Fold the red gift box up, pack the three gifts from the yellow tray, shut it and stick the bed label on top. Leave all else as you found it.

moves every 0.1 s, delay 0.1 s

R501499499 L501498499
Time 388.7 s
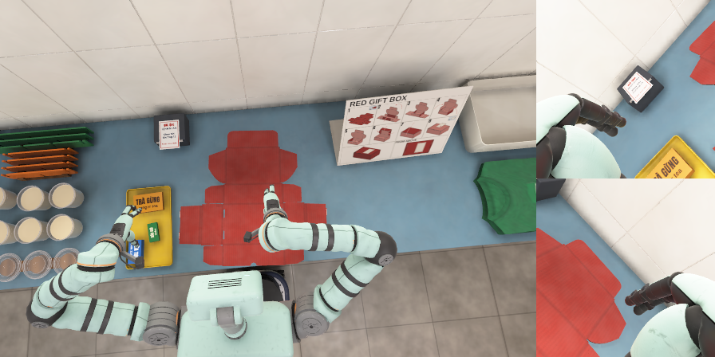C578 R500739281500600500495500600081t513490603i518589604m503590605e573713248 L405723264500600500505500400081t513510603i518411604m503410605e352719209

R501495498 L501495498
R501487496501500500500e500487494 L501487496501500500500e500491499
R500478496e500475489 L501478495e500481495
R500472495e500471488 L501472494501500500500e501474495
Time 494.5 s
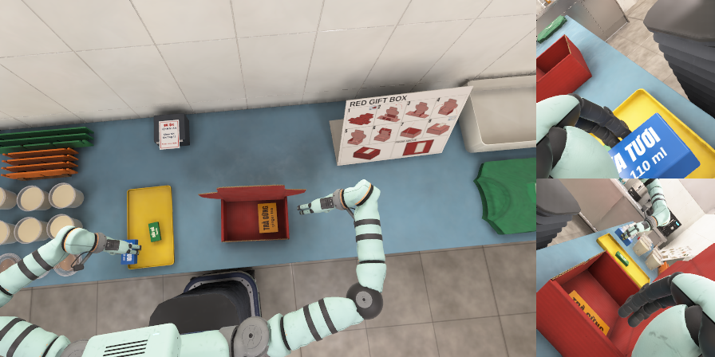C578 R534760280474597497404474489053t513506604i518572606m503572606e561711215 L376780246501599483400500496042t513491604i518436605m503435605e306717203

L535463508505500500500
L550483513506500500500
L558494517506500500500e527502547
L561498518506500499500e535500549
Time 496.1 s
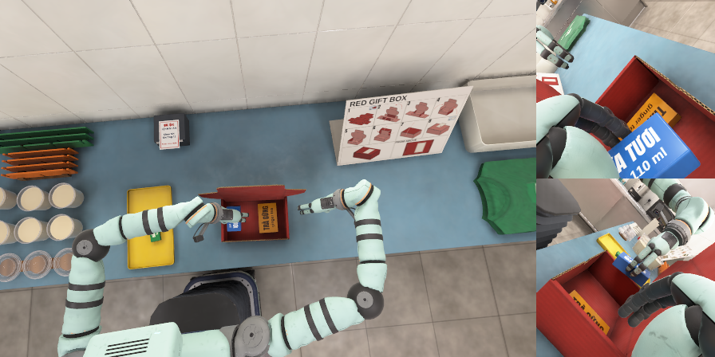C578 R534760280474597497404474489053t513506604i518572606m503572606e561711215 L472768274499600503400499496042t513491604i518436605m503435605e380716250

L502539501
L499539500
L499533499
L500524499t501489499i499508498m501504499
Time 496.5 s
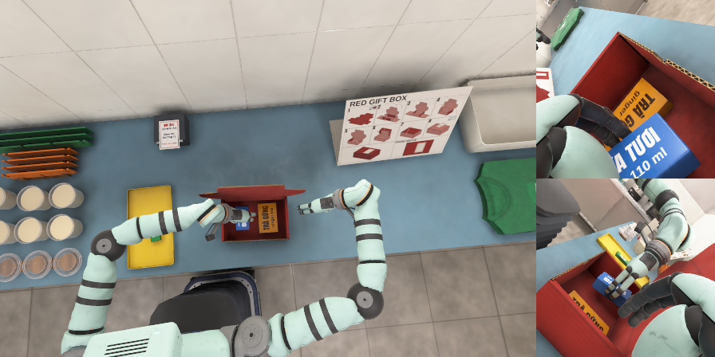C578 R534760280474597497404474489053t513506604i518572606m503572606e561711215 L476784276500600505400500496042t513491604i518436605m503435605e385727250

L499512499t500496500i500503500m500501500
L499502498t500501500i500499500m500499500
Lt500501500i500498500m500498500
Lt500502500i500498500m500498500
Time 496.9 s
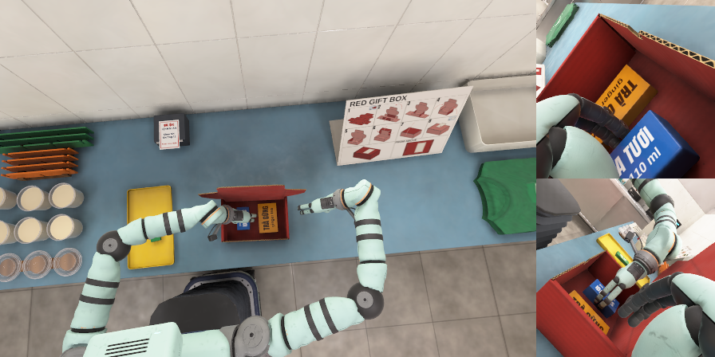C578 R534760280474597497404474489053t513506604i518572606m503572606e561711215 L476791276500600505400500496044t513492604i518435605m503435605e386731250

Lt500502500i500498500m500497500
Lt500505500i500493500m500494500
Lt500504500i500492500m500493500
Lt500501500i500494500
hold
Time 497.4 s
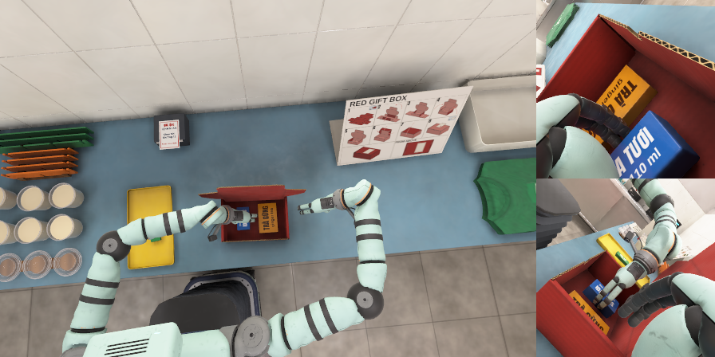C578 R534760280474597497404474489053t513506604i518572606m503572606e561711215 L476791276500600505400500496055t513496604i518428605m503429605e386731250

hold
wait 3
L498498498
hold
hold
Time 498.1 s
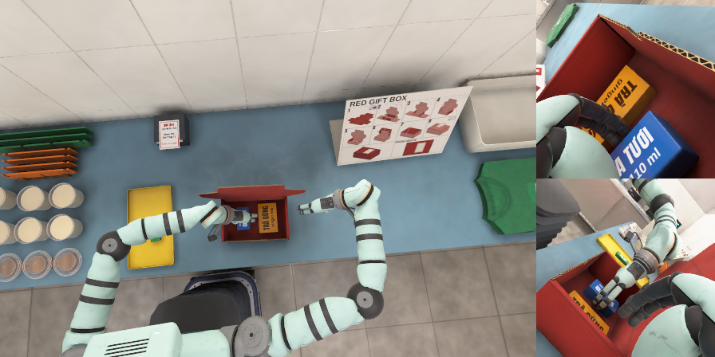C578 R534760280474597497404474489053t513506604i518572606m503572606e561711215 L476791275500600505400500496057t513496604i518426605m503426605e385731250

L499498499
hold
L499493499
L499468499
L496443498
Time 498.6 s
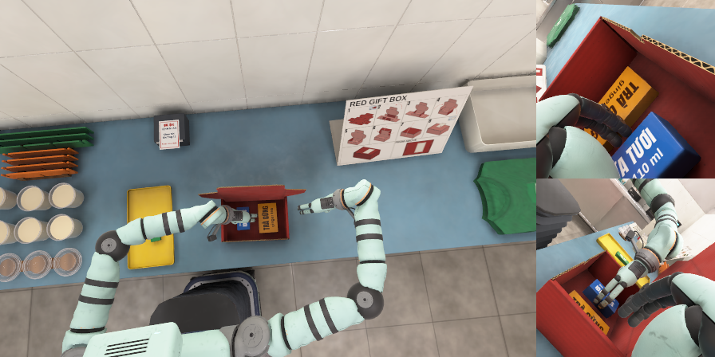C578 R534760280474597497404474489053t513506604i518572606m503572606e561711215 L476789276500600505400500496057t513496604i518426605m503426605e385730250

L486442495
L472454494t500497500i500502500m500502500
L454473492500499500500t500495500m500501500
L438488490t500498500m500502500
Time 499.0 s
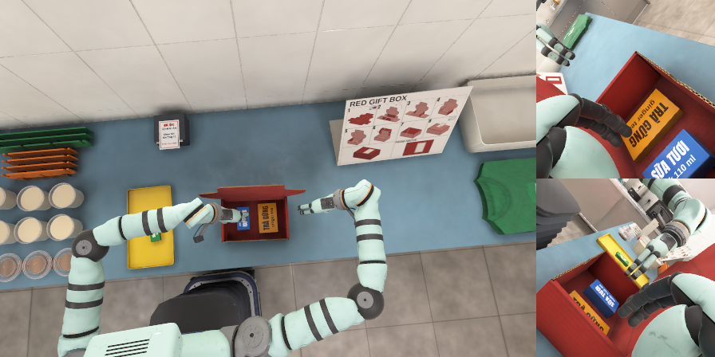C578 R534760280474596497404474489053t513506604i518572606m503572606e561711215 L467767274500600507400501496055t513494604i518427605m503427605e377716250

L430496489500498501500t500496500i500502500e438492488
L429498489500498501500t500501500i500501500e437493481
L429499488500498501500
L429499488500498501500
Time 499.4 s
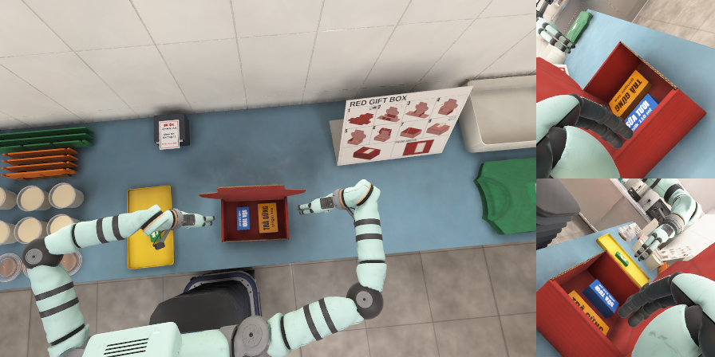C578 R534760280474596497404474489053t513506604i518572606m503572606e561711215 L437765270500600508400501493051t513492604i518429605m503428605e349712244

L428499488501496501500
L430501488502493501500
L437509489503493501500
L447519491502494502500
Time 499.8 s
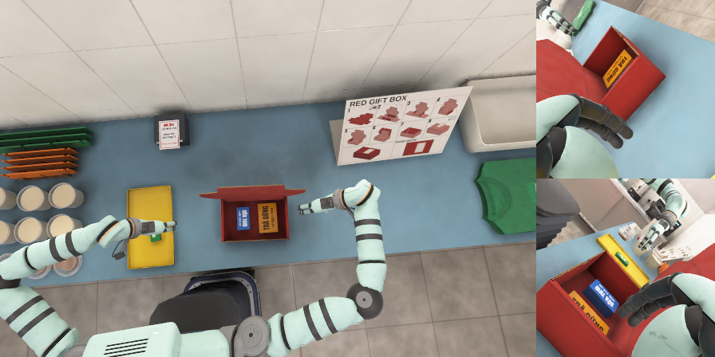C578 R534760280474596497404474489053t513506604i518572606m503572606e561711215 L407765266500599512401501485052t513493604i518429605m503428605e322711227

L460533493501496501500e480509475
L471540495500498501500
L484526497
L495508498
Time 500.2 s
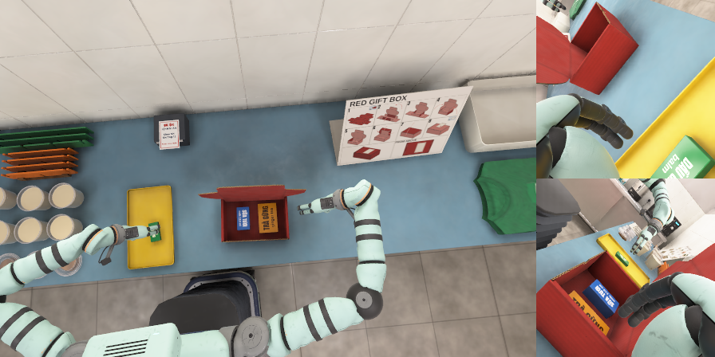C578 R534760280474597497404474489053t513506604i518572606m503572606e561712215 L391780264498599514402500480052t513493604i518429605m503428605e312715215

hold
hold
hold
hold
L500499499
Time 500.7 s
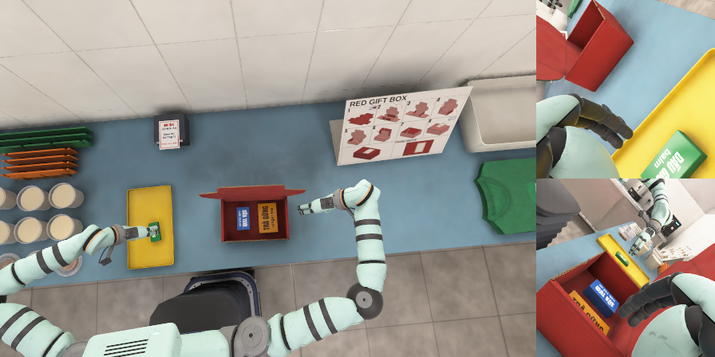C578 R534760280474597497404474489053t513506604i518572606m503572606e561711215 L390780263497599514402500480052t513493604i518429605m503428605e311716214

hold
L500499499
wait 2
L501513499500499500500
L503527500500498500500
L502528500
